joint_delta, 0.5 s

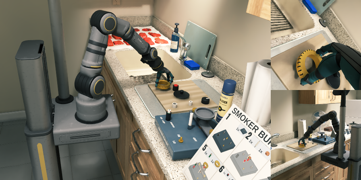R joints -43 12 -17 121 -18 12 28, 460 193 961, 0 0 -100, 96 27 0, 70, tips 13 -2 106, 19 80 107, 5 82 105. Torso joints 565. Base. Camera 7 -1032 1611, 21 86 -47, 97 -22 4

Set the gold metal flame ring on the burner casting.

R506482508493507524488485t501530500i499487501m500480498
